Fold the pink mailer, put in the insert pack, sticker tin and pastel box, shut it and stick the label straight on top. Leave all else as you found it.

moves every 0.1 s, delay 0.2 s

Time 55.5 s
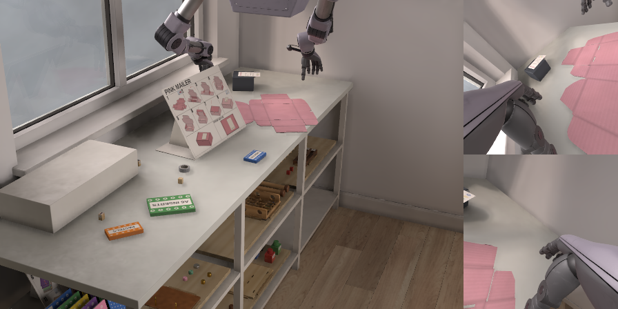C524 R596722983500600500543500590096t515488623i526605624m505606625r484606622l460602603e592642884 L475726964500600500457500410096t515512623i526395624m505394625r484394622l460398603e440650870

hold
Lt507496501i500497499m500499500
Lt537474501i501491496m500491499r500496499
Lt557443487i503475486m500478495r499486495l499495497
Lt548419466i504468477m500462483r497472485l498490493
Lt508414454i503471476m500466480r497470480l496484486
Lt485442465i502486486m500479484l496484484
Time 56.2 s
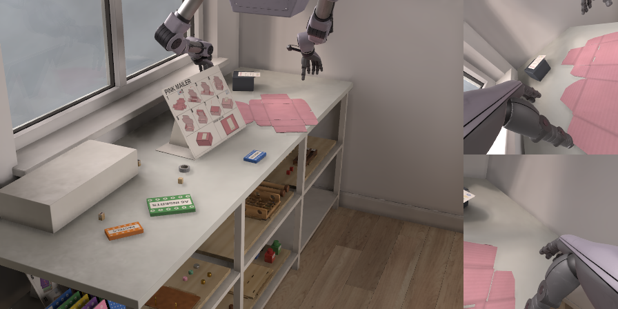C524 R596722982500600500543500590096t515488623i526605624m505606625r484606622l460602603e592642884 L474726964500600500457500410081t566472618i528378616m505376622r483383618l460395601e440650870

Lm500492492r499490491
Lt487490496i500499498m500497497r500496495l499495494
Lt492495498
Rt507504501i500503499m500501500 Lt493496499i500499499
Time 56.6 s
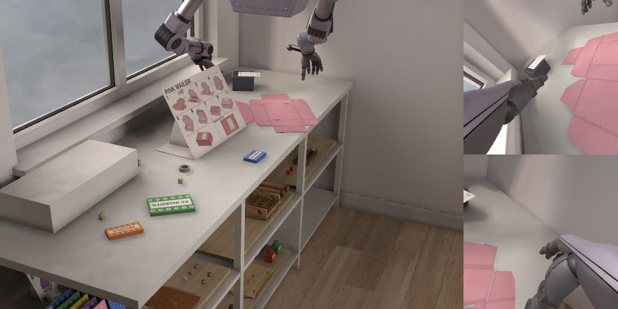C524 R596722983500600500543500590096t515488623i526605624m505606625r484606622l460602603e592642884 L475726964500600500457500410033t562400576i530358598m505348603r480357599l456380588e440650870

Rt537527501i501509496m500509499r500504499 Lt498499499
Rt557557487i503525486m500522495r499514495l499505497
Rt548581466i504532477m500538483r497528485l498510493
Rt508585454i503529476m500534480r497530480l496516486
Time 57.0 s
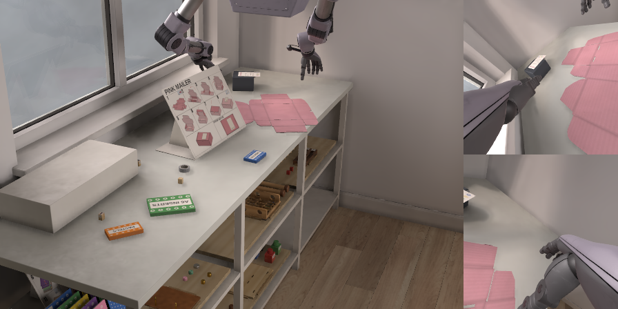C524 R596722983500600500543500590094t541503625i527611622m505613625r484609621l460602603e592642884 L474726964500600500457500410029t555396574i530357597m505347602r480356597l456381589e440650870

Rt485558465i502514486m500520484l496516484
Rm500508492r499510491
Rt491508496i500501498r499505495l499505494
Rt493505498
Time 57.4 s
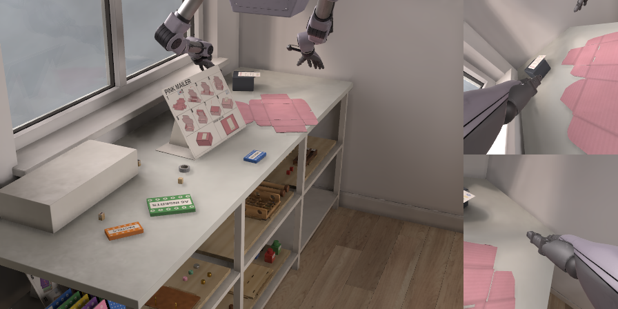C524 R596722983500600500543500590034t566597577i530642599m505651604r480641601l457619590e592641884 L474726964500600500457500410030t556397574i530357597m505347602r480356597l456381589e440650870

R501500500t494504499i500501499
R504500502502501499500
R511499504506502497500t500500499
R518497506510503495500t498501500
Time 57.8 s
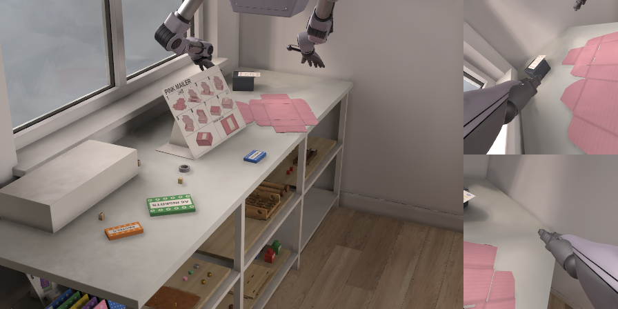C524 R596722983500600500543500590030t557603574i530643597m505653602r480645597l456619589e593642884 L474726964500600500457500410030t556397574i530357597m505347602r480356597l456381589e440650870

R524496506514503493500t498501500
R529493508518502491500t499501500
R531489507521501489500
R532483504524499489500
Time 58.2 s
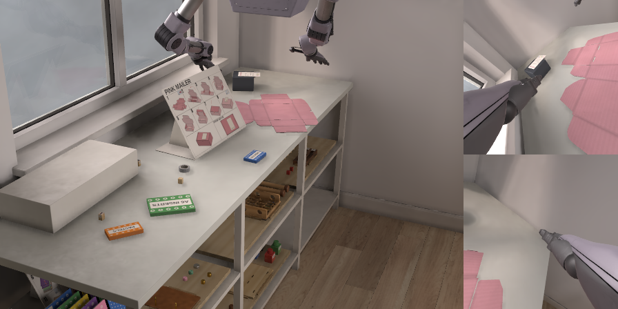C524 R604721986508598516545482587029t556604574i530643597m505653602r480645597l456619589e593646880 L474726964500600500457500410030t556397574i530357597m505347602r480356597l456380589e440650870

R528479499526496488500t499500500
R524476494527492488500
R514474488526487488500t500500501
R505474479523481488500t498501501e497521461
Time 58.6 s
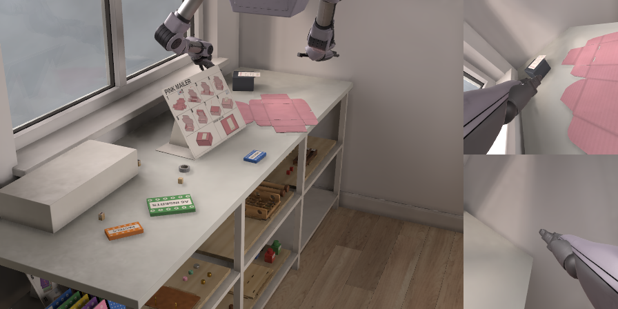C524 R617713988522585548537447576030t557603574i530643597m505653602r480645597l456619589e593654869 L475726964500600500457500410030t556397574i530357597m505347602r480356597l456380589e440650870

R493476470519476489500t499500500e494520458
R482480465513474491500t501500500e491517459
R475484460507473492500
R473491454500473492500t499501500
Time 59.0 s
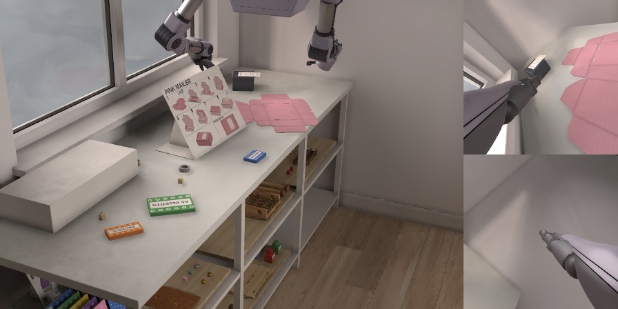C524 R617702981515563576507422563030t557603574i530643597m505653602r480645597l456619589e590662853 L474726964500600500457500410030t556397574i530357597m505347602r480356597l456380588e440650870

R476500448492474493500
R480507443486477494500
R487512438480482495500t501500500
R493514434476486495500t500499500
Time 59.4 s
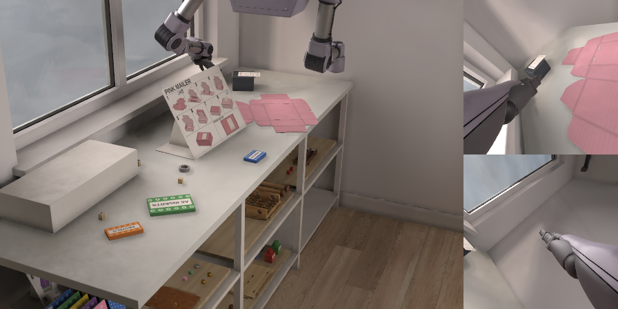C524 R606700961493565576475425562029t556604574i530643597m505653602r480645597l456620589e585666837 L474726964500600500457500410030t556397574i530357597m505347602r480356597l456380588e440650870

R501514433474491495500t501500500
R507511434473496495500t498501500
R510508434472500495500
R512504438473503495500t499500500
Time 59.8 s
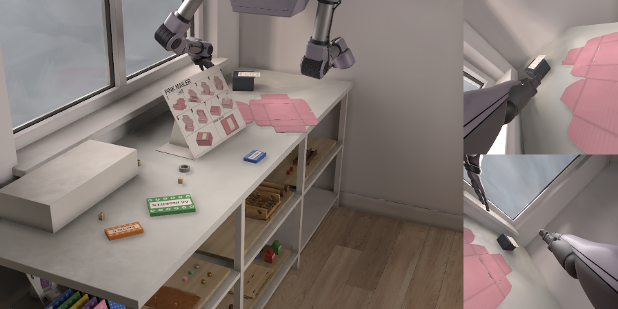C524 R604706933488587549458451577030t558603574i530643597m505653602r480645597l456620589e581666822 L474726964500600500457500410030t556397574i530357597m505347602r480356597l456380588e440650870

R513501445476505495500
R513498451480507496500
R511497460484507497500
R509497470487506497500
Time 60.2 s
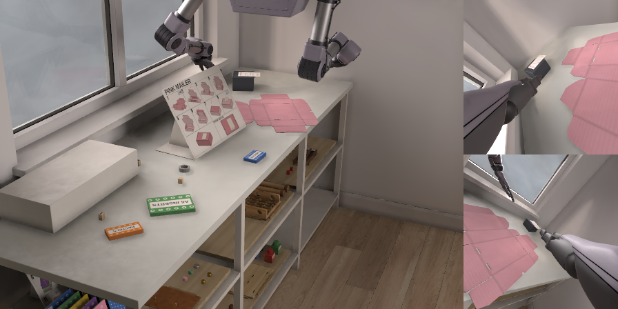C524 R610708907496599516460484590029t556604574i530643597m505653602r480645597l456620588e577665812 L474726964500600500457500410030t556397574i530357597m505347602r480356597l456380588e440650870

R506497480491504498500t499500500
R502498490495502499500 Ll500498497
hold
hold
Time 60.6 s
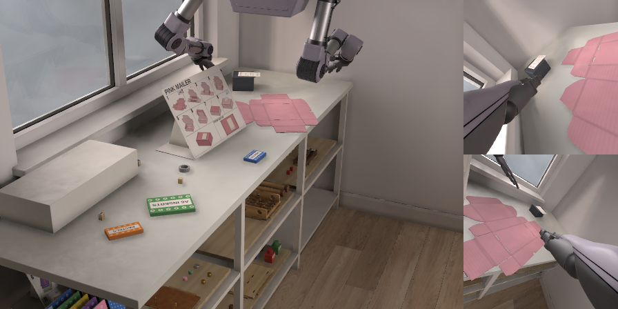C524 R613707895500600501467499594030t555604574i530643597m505653602r480645597l456620588e576664809 L474726964500600500457500410030t556397574i530357597m505347602r480356597l456380588e440650870

Rt500501500
hold
L508497500500503500500
L524492500500511500500
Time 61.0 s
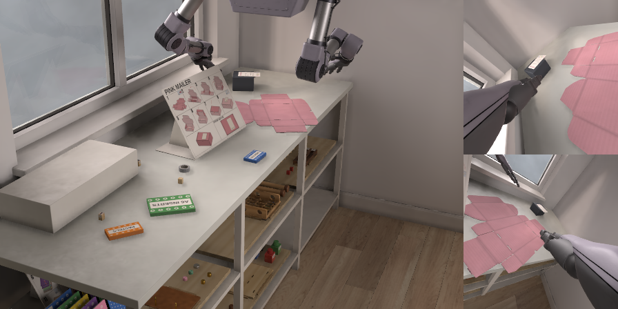C524 R613706895500600500467500594029t556604574i530643597m505653602r480645597l456620588e576664810 L474726964500600500457500410030t556397574i530357597m505347602r480356597l456380588e440650870

R501500500t501499500 L538488500500517500500
L543486500500519500500
Rt500499500 L542486500500519500500
Rt500501500 L542486500500519500500
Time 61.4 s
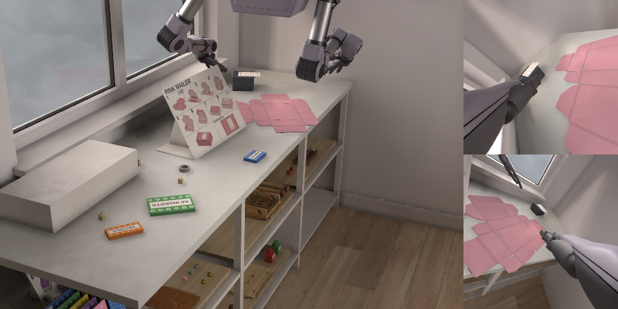C524 R613706895500600500467500594029t555604574i530643597m505653602r480645597l456620588e576664810 L485723964500600500443500418030t556397574i530357597m505347602r480356597l456380588e446654871

L544486500499520499500
L543487500499519499500
L543486500500520500500
L543486500500520500500
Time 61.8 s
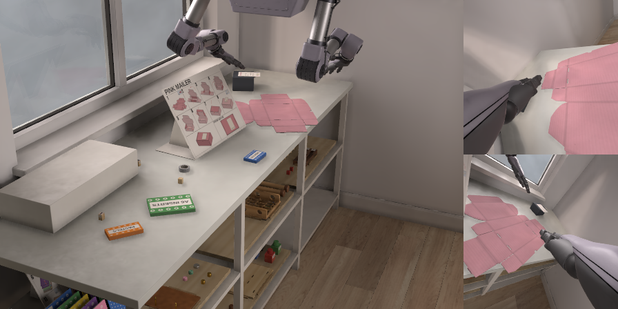C524 R613706895500600500467500594029t556604574i530643597m505653602r480645597l456620588e576664810 L502717964500600500423500436030t556397574i530357597m505347602r480356597l456380588e456659876

L542486500499519500500
Rl500502497 L542486500499519500500
L543486500499519499500
L542487500500519499500
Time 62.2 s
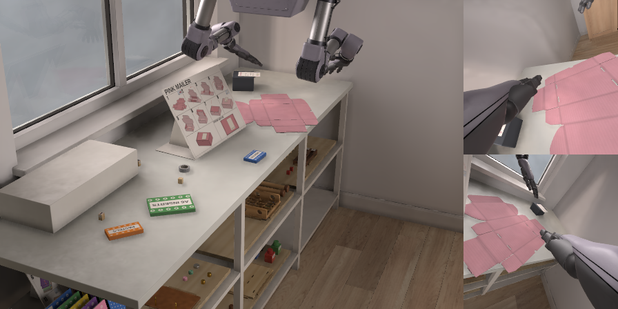C524 R613707895500600500467500594029t556604574i530643597m505653602r480645597l456620588e576664810 L520711964499600500408500460030t556397574i530357597m505347602r480356597l456380588e473664882

L535489500500515500500
L519493500500508500500
L505498500
hold
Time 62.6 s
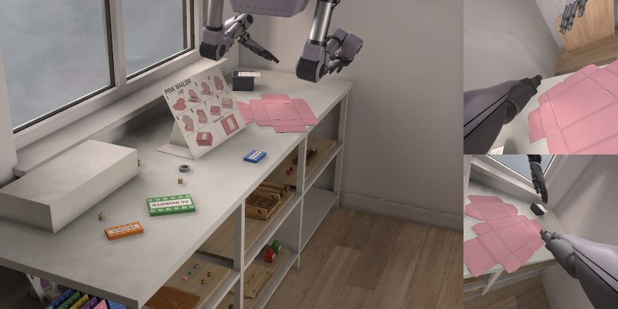C524 R613706895500600500467500594029t556604574i530643597m505653602r480645597l456620588e576664810 L536707964500600501401500483030t556397574i530357597m505347602r480356597l456380588e487665887

L500500500
B500499501
B501497505
B502493511
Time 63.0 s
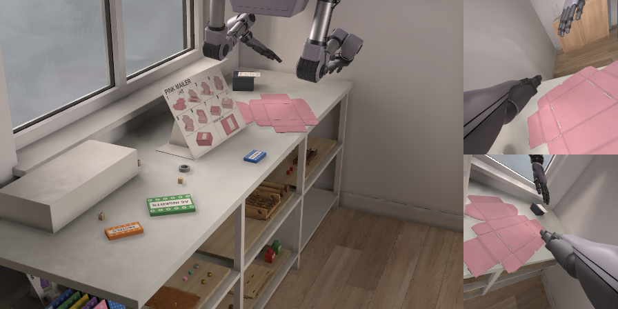C524 R613706895500600500467500594029t556604574i530643597m505653602r480645597l456620588e576664809 L536706964500600500401500484030t556397574i530357597m505347602r480356597l456380588e487665887

B503488517
B504483524
B505478531
B506475537
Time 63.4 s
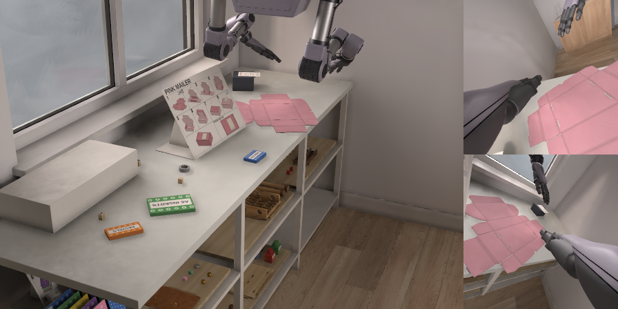C524 R614707897500600500464500593029t556604574i530643597m505653602r480645597l456620588e581664810 L535706963500600500402500480030t556397574i530357597m505347602r480356597l456379588e489665884

B507471542
B509467547
B510463552
B511460558
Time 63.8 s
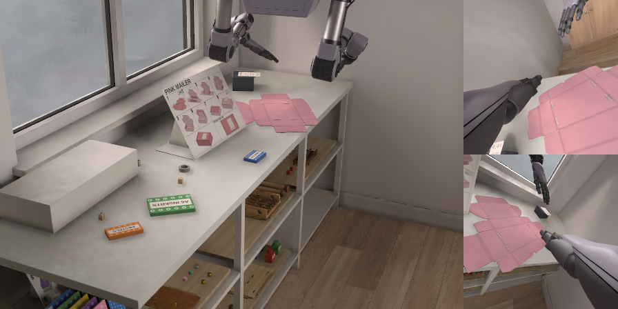C524 R618707903500600500454500589029t556604574i530643597m505653602r480645597l456620588e596664814 L532706960500600500405500470030t556397574i530357597m505347602r480356597l456379587e495665876

Ll500500499 B512457563
B513453569
Ll500500499 B514451572
Ll500500499 B515449575
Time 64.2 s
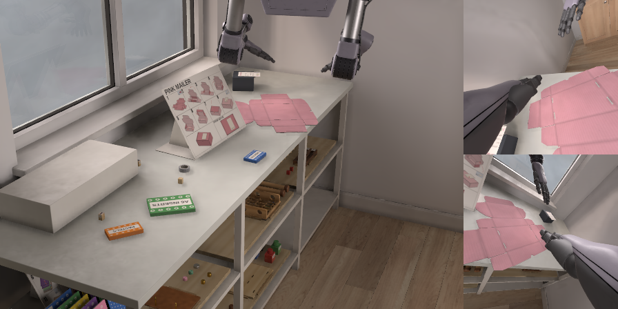C524 R624707914500600499437501578029t556604574i530643597m505653602r480645597l456620588e617664822 L528706954500600500412501452030t556397574i530357597m505347602r480356597l456381589e507665865

Ll499497496 B516446579
B517443584
B517443584
B517441587
